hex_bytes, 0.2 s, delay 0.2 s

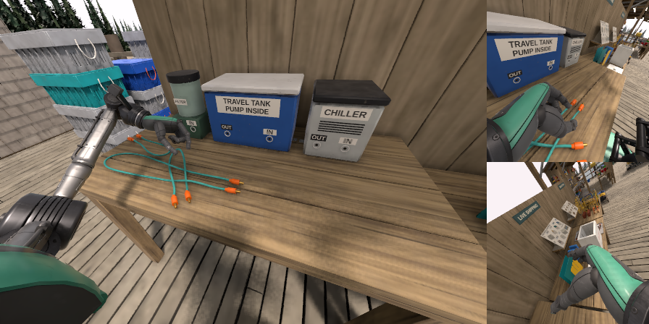R 462 -104 17, 33 39 86, 92 7 -38, 96, tips 15 -12 123, 21 106 124, 4 106 125, -13 107 122, -28 104 102. L -207 266 419, 45 67 -60, -81 2 -59, 14, tips 15 -26 125, 15 -68 125, 6 -44 74, -10 -40 66, -22 -39 59. Base. Head 20 30. Camera 424, -3 62 78, 100 6 0

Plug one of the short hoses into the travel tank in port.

80080080080080080000080080080080080080080080080080080080080080080070085F8AD7737C886CD8E800800800800800800800800800800800800800800800800800800800800
